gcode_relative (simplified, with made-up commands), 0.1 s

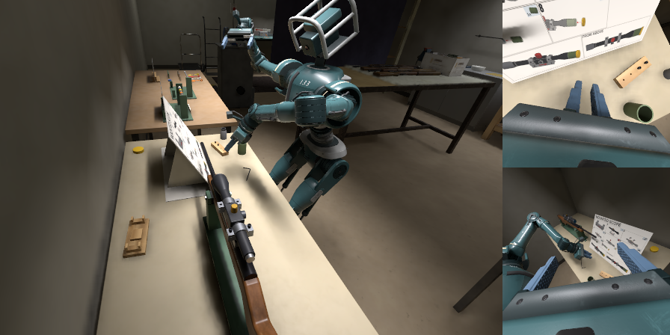R 344 -219 472, 46 81 -36, 85 -52 -8, 110. L 450 64 109, 48 -29 -83, -54 -84 -2, 18. Base. Camera 699 972 629, -31 -77 -55, -94 33 7

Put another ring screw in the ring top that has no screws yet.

T2 G91 G1 X-4.6 Y-22.9 Z-6.6 A-0.1 B0.3 C-1.0 S18.0
